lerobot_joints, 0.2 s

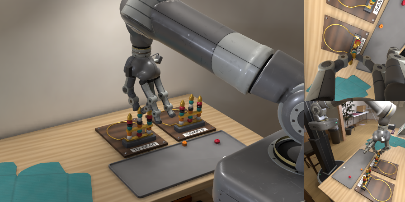R joints -21 69 -59 75 37 81 106, 716 -123 146, 0 0 -100, -99 -16 0, 10, tips 0 -18 176, 30 106 172, 0 15 178, -30 100 174. Torso joints 845. Camera -307 724 782, 68 -60 -42, -65 -76 3
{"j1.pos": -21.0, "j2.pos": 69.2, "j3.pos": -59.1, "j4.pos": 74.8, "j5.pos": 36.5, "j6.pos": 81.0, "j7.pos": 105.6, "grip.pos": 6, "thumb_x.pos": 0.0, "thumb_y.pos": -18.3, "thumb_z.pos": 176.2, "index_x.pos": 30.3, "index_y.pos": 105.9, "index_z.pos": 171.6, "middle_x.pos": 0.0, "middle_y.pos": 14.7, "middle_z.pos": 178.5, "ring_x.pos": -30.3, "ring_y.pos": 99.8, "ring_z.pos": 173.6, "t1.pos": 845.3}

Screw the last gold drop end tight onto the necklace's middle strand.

{"j1.pos": -22.6, "j2.pos": 72.3, "j3.pos": -64.2, "j4.pos": 74.7, "j5.pos": 40.4, "j6.pos": 84.9, "j7.pos": 125.1, "grip.pos": 0, "thumb_x.pos": 0.0, "thumb_y.pos": -13.1, "thumb_z.pos": 174.3, "index_x.pos": 30.3, "index_y.pos": 111.5, "index_z.pos": 167.4, "middle_x.pos": 0.0, "middle_y.pos": 7.5, "middle_z.pos": 175.3, "ring_x.pos": -30.3, "ring_y.pos": 99.9, "ring_z.pos": 173.6, "t1.pos": 844.7}
